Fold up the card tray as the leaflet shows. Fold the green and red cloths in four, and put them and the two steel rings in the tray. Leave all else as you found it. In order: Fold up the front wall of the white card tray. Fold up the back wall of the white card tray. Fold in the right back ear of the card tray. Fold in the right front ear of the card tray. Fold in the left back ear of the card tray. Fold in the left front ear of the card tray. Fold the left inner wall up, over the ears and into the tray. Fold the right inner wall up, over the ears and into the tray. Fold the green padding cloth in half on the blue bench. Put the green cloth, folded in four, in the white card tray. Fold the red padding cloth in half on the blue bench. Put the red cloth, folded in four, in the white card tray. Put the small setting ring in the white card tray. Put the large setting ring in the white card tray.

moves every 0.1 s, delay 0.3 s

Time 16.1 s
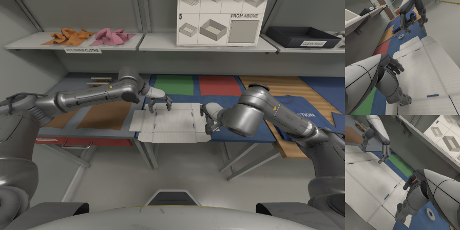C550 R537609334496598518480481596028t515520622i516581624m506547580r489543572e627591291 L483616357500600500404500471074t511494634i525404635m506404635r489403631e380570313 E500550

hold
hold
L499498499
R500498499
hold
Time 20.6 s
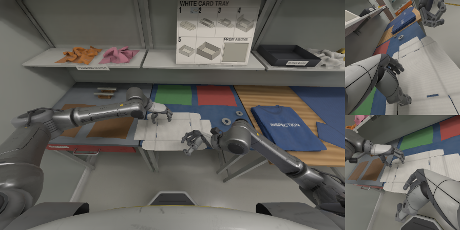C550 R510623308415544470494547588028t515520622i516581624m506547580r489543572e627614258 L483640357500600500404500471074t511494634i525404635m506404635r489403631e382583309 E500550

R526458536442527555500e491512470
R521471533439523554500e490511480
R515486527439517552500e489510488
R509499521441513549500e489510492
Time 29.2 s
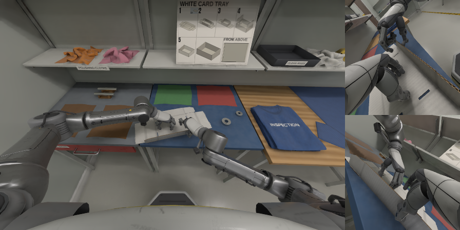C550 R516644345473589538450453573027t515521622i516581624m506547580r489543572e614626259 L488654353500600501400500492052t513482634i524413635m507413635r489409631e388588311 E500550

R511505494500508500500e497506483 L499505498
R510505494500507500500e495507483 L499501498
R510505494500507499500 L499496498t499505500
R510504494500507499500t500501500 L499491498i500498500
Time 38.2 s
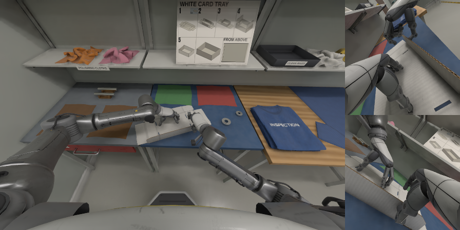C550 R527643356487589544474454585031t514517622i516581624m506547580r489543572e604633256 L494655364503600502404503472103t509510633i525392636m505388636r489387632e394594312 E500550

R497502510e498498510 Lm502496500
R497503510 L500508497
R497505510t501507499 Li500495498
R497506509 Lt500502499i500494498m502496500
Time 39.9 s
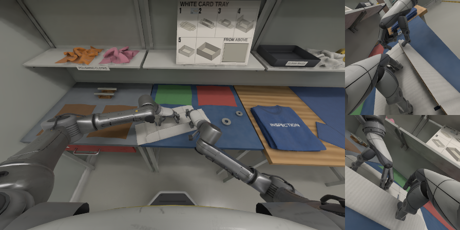C550 R526644362487589544474454585024t515523622i516581624m506547580r489543572e602633261 L494655363502600502404503471104t509510632i525390635m507386635r489387632e394594312 E500550

R505501484 Lt501496501
R505503484t500499500
R505503485t500499499e507499488 Lm502502502
R503502491t500500499
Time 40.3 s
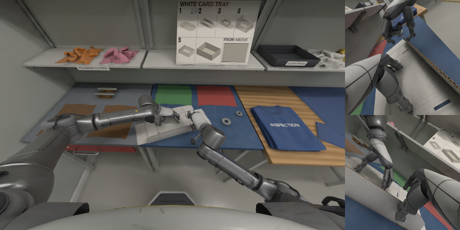C550 R527642355487588545474453585027t515520623i516581624m506547580r489543572e605633256 L494655363502600502404502471104t509509633i525388635m507385635r489387632e394594312 E500550

Lm502503502
hold
R500500499
R500500500
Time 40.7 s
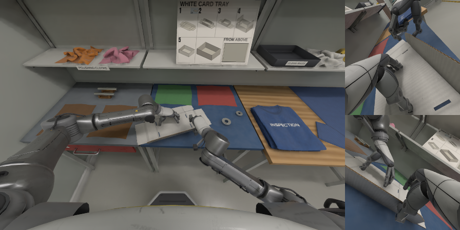C550 R529643350487588545474453585028t515519622i516581624m506547580r489543572e607632250 L494655364502600502404503471104t509509633i525388635m507386635r489387632e394594312 E500550

R500501508 Lm502503502
R499501516 Lm502504501
R498500518
R497498516
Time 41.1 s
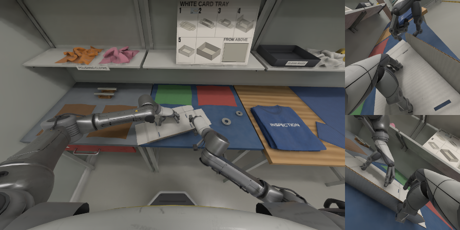C550 R529643350487589545474454585028t515520622i516581624m506547580r489543572e607632250 L494655364502600502404503471104t509509633i525388635m507386635r489387632e394594312 E500550

R496499514
R495500514t500502500 Lm501505502
R495502514t501504500
R496503514
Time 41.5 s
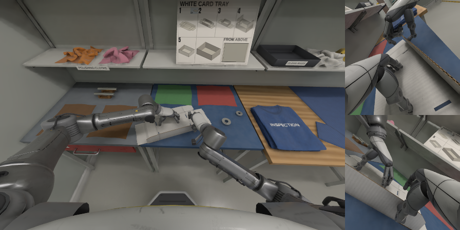C550 R528644357487589544474454585030t514518622i516581624m506547580r489543572e605632256 L494655364502600502404503471104t509509633i525388635m507386635r489387632e394594312 E500550

R496506513t501505500
R496508513t501506500 L500508497
R497510512 Lm502505502
R497512511t501507500
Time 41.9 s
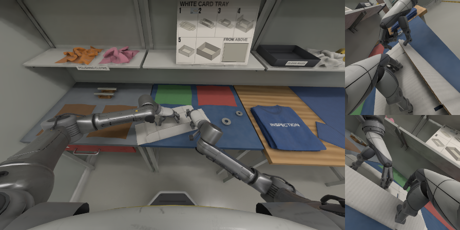C550 R526645363487589544474454585030t514517622i516581624m506547580r489543572e602632261 L494655364502600502404503472104t509509633i525388635m506386635r489387632e394594312 E500550

R497516510t501508501e494502503 Lm504505502
R497519510 Lm504505501
R497519508
R497518507 Lm504504501
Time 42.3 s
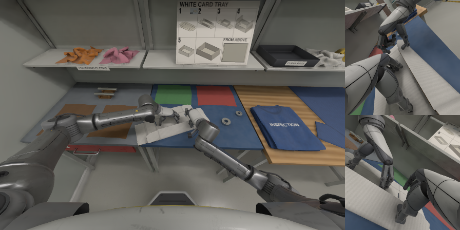C550 R525648368487589544474454585029t515519620i516581624m506547580r489543572e600633264 L494655364502600502404503471104t509509633i525388635m505387636r489387632e394594313 E500550

R498518506 Lm504503501
R498518506t499496505
Rt498492506 Lm504502501
Rt498490507 Lm504501501
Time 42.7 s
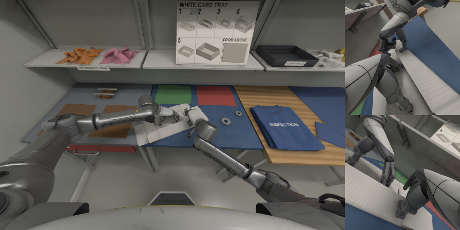C550 R524650370486589544474454585019t516528618i516581624m506547580r489543572e599633266 L494655365502600503404503471104t509508633i525388635m505389635r489387632e394594314 E500550

Rt497487507
Rt497485507 Lm504500501
Rt496483507
R498517505t496481507
Rt496480507 Lt500498500m503500501
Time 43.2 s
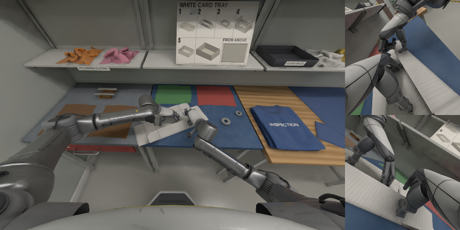C550 R524650370486589544473454585017t517530618i516581624m506547580r489543572e599633266 L494655365502600503404503471104t509508633i525388635m507389635r489387632e394594314 E500550

Rt496479507
Lm502499501
Rt496478506
Rt496478506 Lm501499502
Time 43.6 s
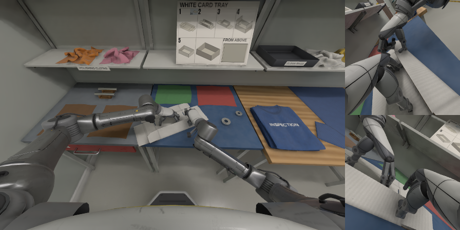C550 R524650370486589544474454585019t516528619i516581624m506547580r489543572e599633266 L494655365502600502404502471104t509508633i525388635m508389635r489387632e394594314 E500550

Rt496477506
Rt496477506
Rt496476506
Lm501498501
Rt495475506 Lm501498500
Rt495475505
hold
Rt495474505 Lm500497500
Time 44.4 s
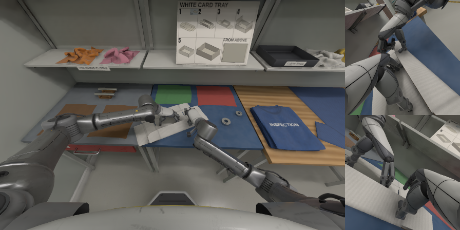C550 R524650370486589544473454585021t516526619i516581624m506547580r489543572e599633267 L494655364502600502404503472103t509507633i525388635m507388636r489387632e394594314 E500550

hold
Rt495474505
hold
Rt495474505
hold
Lm500497501
hold
hold
Lm500496501
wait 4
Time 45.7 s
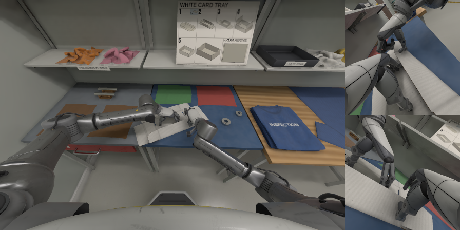C550 R524650370486589544474454585024t516523619i516581624m506547580r489543572e599633267 L494655364502600502404502472103t509507633i525388635m506388635r489387632e394594314 E500550

hold
R498508501501498500500 Lm501495500
R496498500501495500500
R498493499
R502492495t499495502 Lm500495500
R504491490t501504502
R506491487t501510502
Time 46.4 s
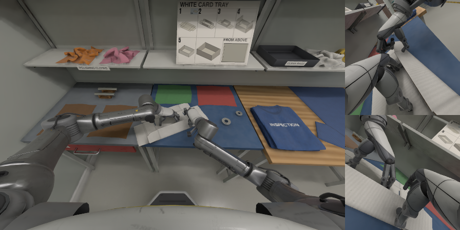C550 R523648369485589542470455584042t512506623i516581624m506547580r489543572e601631268 L494655364502600502404503472103t509507633i525388635m507388635r489387632e394594313 E500550

R507493485t502512501 Lm498494500
R507497484t502512500
R507500485t502511499
R506503485t502508498e509498489
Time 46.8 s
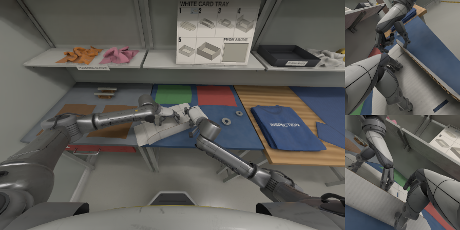C550 R524644366484589544470454583044t512504625i516581624m506547580r489543572e604630265 L494654363502600502404502472103t509507633i525388635m508388635r489387632e394594313 E500550

R504505487497499499500e510495497
R502507489494498498500t501502498 Lm498493500
R501507491493498497500t500501498
R500507490492497497500
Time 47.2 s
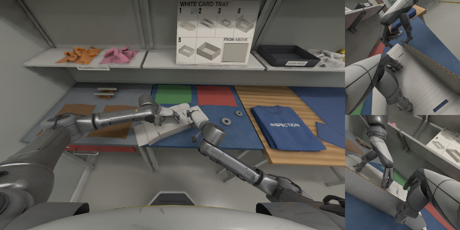C550 R527644359484588544470453583030t514517625i516581624m506547580r489543572e607630260 L494655363502600502404502472103t509507633i525388635m507388635r489387632e394594313 E500550

R499507490492497497500
R501506491493498497500
R501504494495499498500
R500501497
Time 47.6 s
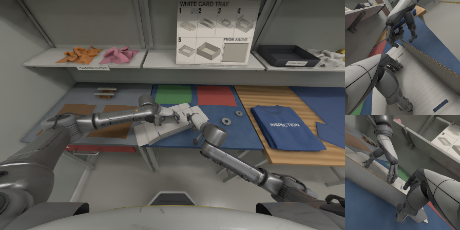C550 R527647354486593535466463586028t515519622i516581624m506547580r489543572e611627262 L494655363502600502404502472103t509507633i525388635m507387635r489387632e394593313 E500550

hold
R500500500 Lm499496500
hold
hold
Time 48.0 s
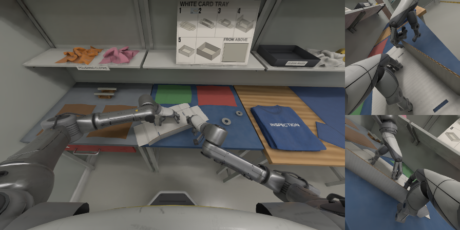C550 R527649351489595528463470588028t515520622i516581624m506547580r489543572e612626264 L494655363502600502404502472104t509507633i525388635m506386635r489387632e394593313 E500550

Lm499497501
R500501501
hold
Lm499498501
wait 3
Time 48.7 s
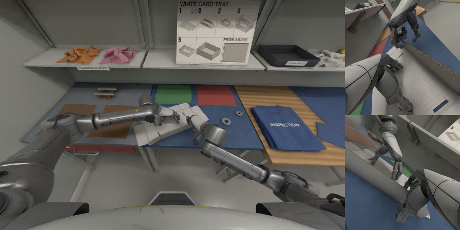C550 R527649352488595528463470588028t515520622i516581624m506547580r489543572e612626264 L494655363502600502404502472104t509507633i525388635m506386635r489387632e394594313 E500550

Lm499499501
hold
hold
hold
hold
Lm499500501
hold
hold
Lm500500501
hold
hold
Lm500501501
hold
hold
hold
Lm499501501
hold
Lm499502501
hold
hold
hold
hold
hold
Lm500503502
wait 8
Lm499504502
hold
hold
hold
Lm500504501
hold
hold
hold
R499499502497500499500t500502500i500497500 L499505498
R498498505493500497500t501504500i501495500 L499501498
R498498506491500496500i501495500 L499498498
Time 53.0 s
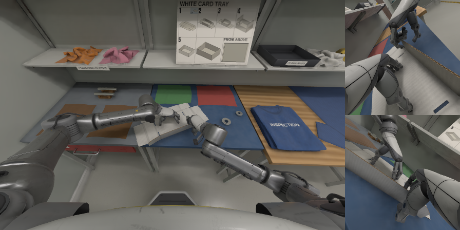C550 R527649351488595528463470588028t515520622i516581624m506547580r489543572e612626264 L494655363502600502404502472104t509508633i525388635m506387635r489387632e394594313 E500550

R498498505492500496500t501504500i501495500 L499495498t500501501
R499498502495500498500t501504500i501495500 L499492498t499503500m500504501
Rt500504500i500495500 L500490499t499503500m500499500
Rt501504500i500495500 L500491499m500497499e500491505
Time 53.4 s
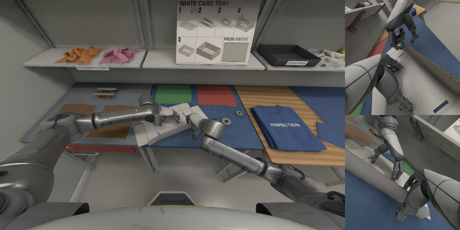C550 R527648353492598519462480590022t515523622i517576624m507546580r489543572e611623270 L494654362501600501404501472102t509506633i525388635m506388636r489387632e394593312 E500550

Rt501504500i500495500 L500492499
Rt501504500i501495500 L500495499
Rt501504500i501495500
Rt501504500i501495500 L500499499
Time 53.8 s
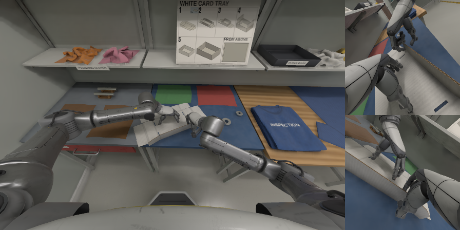C550 R527648353493599516462483591014t516528622i518570624m507546580r489543572e611622273 L494651362500600501404500472104t509510633i525388635m506389636r489387632e393591313 E500550

Rt501504500i500495500
Rt501504500i500495500
Rt500504500i500495500
Rt501504501i501494500
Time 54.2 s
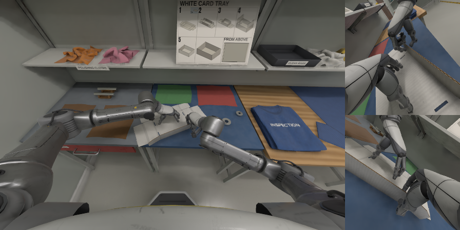C550 R527648353493599516462483591006t517533622i519565624m507546580r489543572e611622273 L494650362500600500404500472104t509510633i525388635m506388635r489387632e393590314 E500550

Rt501504500i501494499
Rt501505500
Rt501505500
Rt500501500i500499500
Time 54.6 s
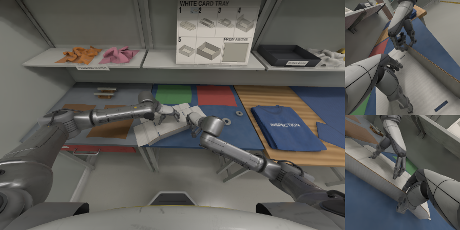C550 R527648353493599516462483591000t518538622i519559624m507546580r489543572e611622273 L494650362500600500404500472104t509510633i525388635m506388635r489387632e393590314 E500550

R500499498t500505498i501494497m500501499r500500499
Rt501510496i502489494m500500497r500500497
Rt501514494i503486491m500500496
Rt501513494i502487492r500500497
Rt501514494i502486492m500500497r500500497
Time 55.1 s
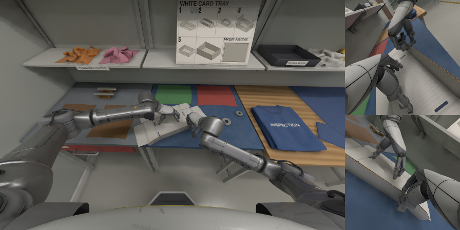C550 R527648353493599516462483591000t518540623i520557624m507546580r489543572e611622273 L494650362500600500404500472104t509510633i525388635m506388635r489387632e393590314 E500550

R499499496500501499500t501514495m500500497r500500497 L501499496500501500500
R500499490500504499500t501514495m500500497r500500497 L502499490500502500500
R500499486500507500500t501514494m500500497r500501497 L502498487500503500500
R500499484500508500500t501514494i501487492m500500497r500501497 L503499489500505500500
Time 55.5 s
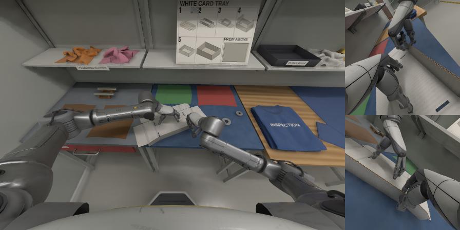C550 R527648353493599516462483591000t518541622i521555623m507547576r489543568e611622273 L494650362500600500404500472104t509510633i525388635m506388635r489387632e393590314 E500550

R500500485500508500500t501514494m500500497r500501497 L504499491500506500500
R500500485500508500500t501514494m500500497 L504500492500506500500
R499499485500508499500t501514494m500501497r500501498e491508493 L504500492500506500500
R499499485500508499500t501514494 L503499491500506500500
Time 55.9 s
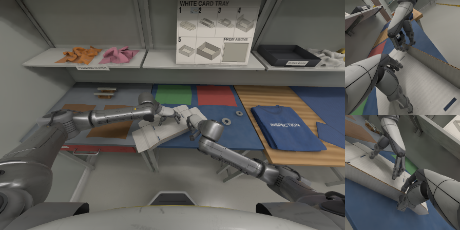C550 R527648348495599516470483594000t518542622i521555623m507547572r489544564e608626269 L495650358500600500403500477104t509510633i525388635m506388635r489387632e393589314 E500550

R499500486500508499500t501514494m500501499r500502499 L503499492500506500500
R499500486500508500500t501514494m500501499 L503499492500506500500
R499499486500508500500t501514494 L504499492500505500500
R499499486500508499500t501514494 L504499491500505500500
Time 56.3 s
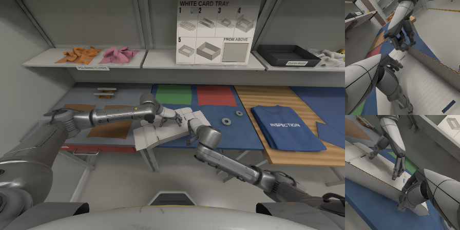C550 R527648342497599517481483597000t518542622i520555623m507548568r489545561e604630264 L496650355500600501401500486104t509510633i525388635m506388635r489387632e393588314 E500550

R498500486500508499500t501514494 L504499491500506500500
R498500486500508500500t501514494 L503499492500506500500
R498500489499506500500t501514494 L502499493499505500500
Rt501514494
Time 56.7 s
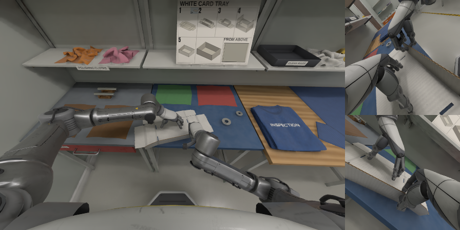C550 R526648336499598517493483598000t518542622i520555623m507549567r489547561e599634260 L498650352500600501400500494104t509510633i525388635m506388635r489387632e394588315 E500550

R500499499t501514494
Rt501514494
Rt501514494
Rt501507497i501493496 L499501497501498500500
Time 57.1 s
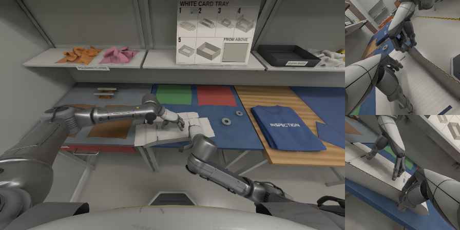C550 R526648332500599517501483599000t518542622i520555623m507549567r489547561e595637257 L499650350500600500400500501104t509510633i525388635m506388635r489387632e395587317 E500550

Rt500499500i500499500 L497503493501494500500
Ri500501500 L495505489500492500500
L494505488500491500500
Rt500500499i500501500 L495506490500493500500
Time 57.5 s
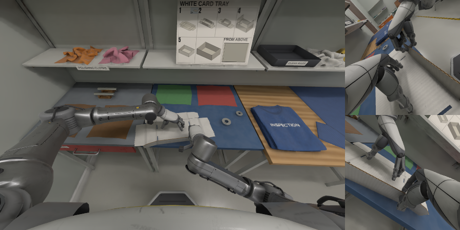C550 R526648332500599517501483599000t518541622i520555623m507549567r489547561e595637257 L499650349500600500400500500104t509510633i525388635m506388635r489387632e395587316 E500550

R500499499i500501500 L498506495
Rt499496500i499505500m500500501 L500507499
Rt498491500i498513499m500500502r500498505 L500507500
Rt498488501i498514500m500497506r500497507 L500507499
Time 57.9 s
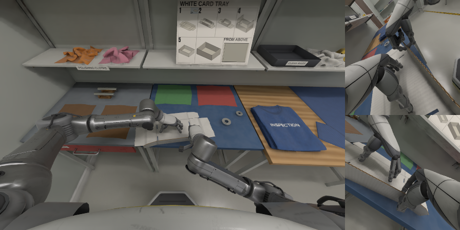C550 R526648332500599517501483599000t518539622i520557624m507549567r489547561e595637257 L497652346500600500401500489104t509510633i525388635m506388635r489387632e391592311 E500550

Rt498488500i498513500m500498508r500497507 L499508499
R501490500t498489500i499510500m500498508r500499506 L499509499m500499501
R502474500t498490501i499510500m500501507e497498516
R502468508498499500500t499494500e494495529
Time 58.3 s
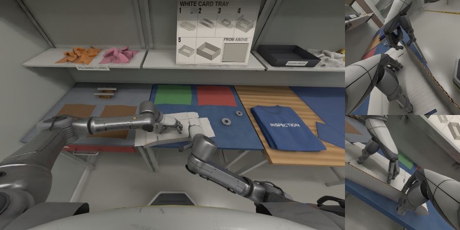C550 R526648332500599517501483599010t517532622i518568623m507548570r489545565e595637257 L497655345501600501401501487104t509510633i525388635m507388635r489387632e391594310 E500550

R502473521494498499500t500498500r500500501e491491539
R501482533490497499500e490488544
R500490540488495499500
R499497542488495499500 Lm499498502
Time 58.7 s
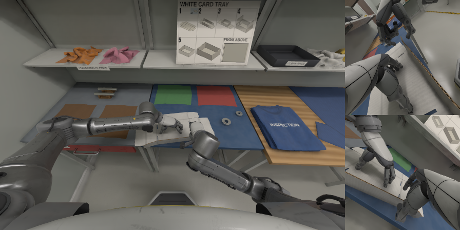C550 R526640334500599516500484599028t515519623i517580623m507547579r489544570e594636264 L497655346502600501401503487104t509510633i525388635m507388634r489387632e391594310 E500550

R498501543489496499500
R497506542491497499500
R495510541493497500500 Lm499498502
R494513540494497500500
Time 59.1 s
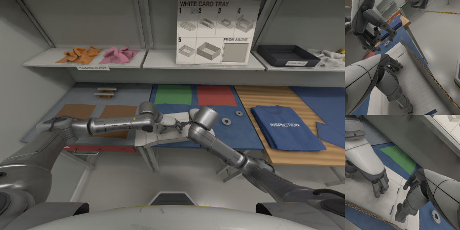C550 R527635349501600499494501600028t515520622i517581623m507547580r489543571e590630281 L497655346503600501401503487104t509510633i525388635m507388634r489387632e391594310 E500550

R494514540494497500500 Lm499497502
R494514540494498500500
R494514540494498500500
R495518536495498499500
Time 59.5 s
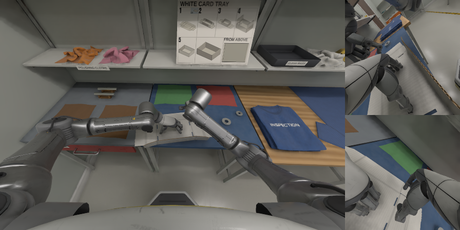C550 R525639366503599486489514598028t515520622i517581623m507547580r489543571e585623294 L497655346503600502401503487104t509510633i525388635m507388635r489387632e391594310 E500550

R496525529497498499500
R499524519499499500500 Lm498497500
R501513508
Lm498496500
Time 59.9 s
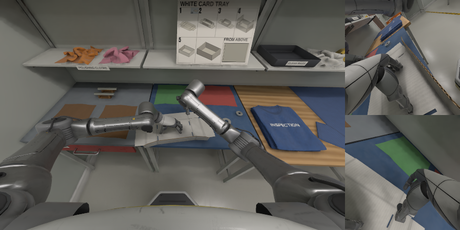C550 R522646382504597475486525596028t515520622i517581623m507547580r489543571e578616305 L497655346503600502401504487104t509510633i525388635m507388636r489387632e391594309 E500550

R501501499501500500500
hold
hold
hold
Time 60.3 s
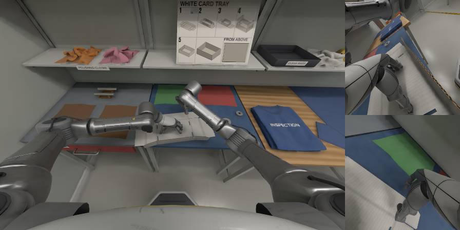C550 R521652387505596474485527595028t515520622i517581623m507547580r489543571e575615307 L497655345503600502401503488104t509510633i525388635m507388635r489387632e391594309 E500550

hold
R502500500
hold
hold
hold
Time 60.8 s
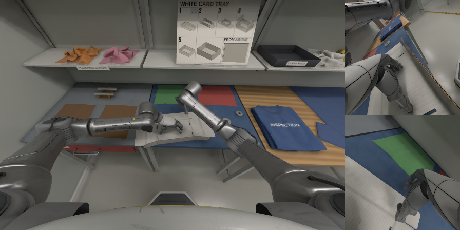C550 R521652387505597474485526595028t515520622i517581623m507547580r489543571e575615307 L497655346503600501401503488104t509510633i525388635m506388635r489387632e391594310 E500550

R501503500
R501506499 Lm499496501
R501507498e502500500
R501506498
R501506498
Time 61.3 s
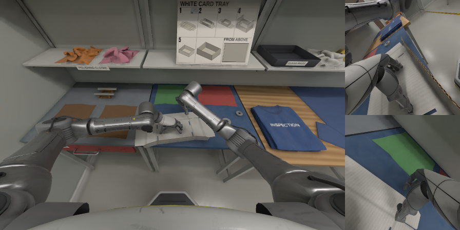C550 R522653387505597474485526595028t515520622i517581623m507547580r489543571e575615307 L497655346503600501401503488104t509510633i525388635m506388635r489387632e391594310 E500550

R500506498
R500504499 Lm498495501
hold
hold
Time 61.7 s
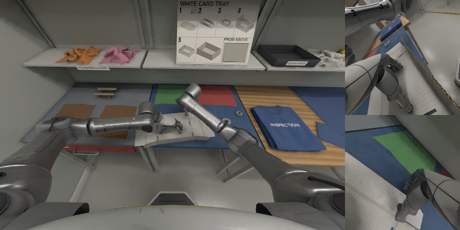C550 R522656386505597474485526595028t515520622i517581623m507547580r489543571e576616306 L497655346503600501401503488104t509510633i525388635m507388635r489387632e391594310 E500550

R501501497
R502501495
R502502494 Lm499495500
R502502494i499501501
R502502494
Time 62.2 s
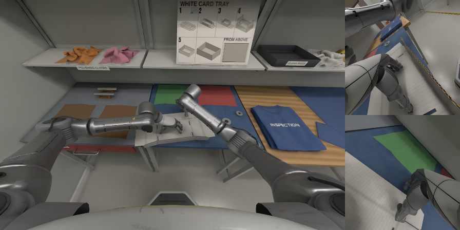C550 R522656386505597475485526595028t515520622i517581623m507547580r489543571e576616306 L497655346503600501401503488104t509510633i525388635m506388636r489387632e391594310 E500550

R502502494
R502502493
R502503494i500501501
R502503495i500500501
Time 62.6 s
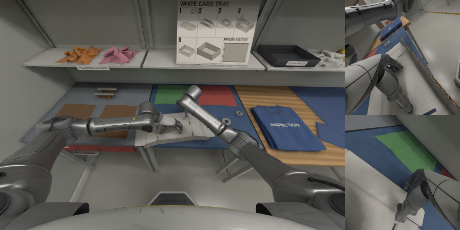C550 R522656384504597475485525596028t515520622i517581623m507547580r489543571e577618304 L497655346503600501401503488104t509510633i525388635m506387635r489387632e391594310 E500550

Ri500498501
hold
Ri500496501
Ri500495501
